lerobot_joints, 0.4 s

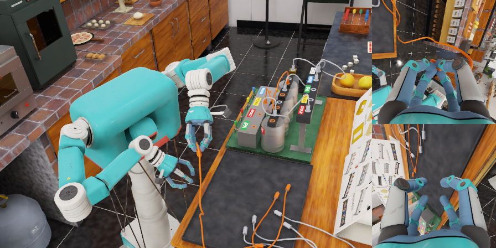R joints 75 52 -63 136 -131 75 113, 425 -69 167, 59 41 -70, -81 31 -50, 37, tips 0 -25 123, 24 0 123, 0 25 123, -25 0 123. L joints 117 29 -71 68 -80 60 61, 543 -104 400, 45 -56 -69, 85 1 53, 1, tips 0 12 121, 5 0 118, 0 -3 117, -14 0 123. Torso joints 454. Base. Camera 1184 -695 1138, -61 53 -59, 71 70 -11
{"right_j1.pos": 75.5, "right_j2.pos": 51.8, "right_j3.pos": -63.0, "right_j4.pos": 135.5, "right_j5.pos": -130.7, "right_j6.pos": 75.0, "right_j7.pos": 113.4, "right_grip.pos": 29, "right_thumb_x.pos": 0.0, "right_thumb_y.pos": -25.1, "right_thumb_z.pos": 123.2, "right_index_x.pos": 24.2, "right_index_y.pos": 0.0, "right_index_z.pos": 122.9, "right_middle_x.pos": 0.0, "right_middle_y.pos": 25.2, "right_middle_z.pos": 123.1, "right_ring_x.pos": -24.6, "right_ring_y.pos": 0.0, "right_ring_z.pos": 123.3, "left_j1.pos": 116.8, "left_j2.pos": 28.8, "left_j3.pos": -71.3, "left_j4.pos": 67.9, "left_j5.pos": -79.6, "left_j6.pos": 60.3, "left_j7.pos": 61.0, "left_grip.pos": 1, "left_thumb_x.pos": 0.0, "left_thumb_y.pos": 11.7, "left_thumb_z.pos": 121.2, "left_index_x.pos": 5.4, "left_index_y.pos": 0.0, "left_index_z.pos": 118.0, "left_middle_x.pos": 0.0, "left_middle_y.pos": -3.1, "left_middle_z.pos": 117.4, "left_ring_x.pos": -14.2, "left_ring_y.pos": 0.0, "left_ring_z.pos": 122.7, "t1.pos": 453.6, "forward.pos": 0.0, "left.pos": 0.0, "turn_left.pos": 0.0}

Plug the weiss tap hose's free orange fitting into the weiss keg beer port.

{"right_j1.pos": 75.5, "right_j2.pos": 51.8, "right_j3.pos": -63.0, "right_j4.pos": 135.5, "right_j5.pos": -130.8, "right_j6.pos": 75.0, "right_j7.pos": 113.4, "right_grip.pos": 29, "right_thumb_x.pos": 0.0, "right_thumb_y.pos": -25.2, "right_thumb_z.pos": 123.1, "right_index_x.pos": 24.4, "right_index_y.pos": 0.0, "right_index_z.pos": 123.0, "right_middle_x.pos": 0.0, "right_middle_y.pos": 24.9, "right_middle_z.pos": 123.0, "right_ring_x.pos": -24.5, "right_ring_y.pos": 0.0, "right_ring_z.pos": 123.3, "left_j1.pos": 121.2, "left_j2.pos": 26.3, "left_j3.pos": -68.5, "left_j4.pos": 57.9, "left_j5.pos": -76.0, "left_j6.pos": 65.7, "left_j7.pos": 55.3, "left_grip.pos": 0, "left_thumb_x.pos": 0.0, "left_thumb_y.pos": -12.8, "left_thumb_z.pos": 102.7, "left_index_x.pos": -22.1, "left_index_y.pos": 0.0, "left_index_z.pos": 93.0, "left_middle_x.pos": 0.0, "left_middle_y.pos": 22.4, "left_middle_z.pos": 93.4, "left_ring_x.pos": 24.3, "left_ring_y.pos": 0.0, "left_ring_z.pos": 87.7, "t1.pos": 453.6, "forward.pos": 0.0, "left.pos": 0.0, "turn_left.pos": 0.0}
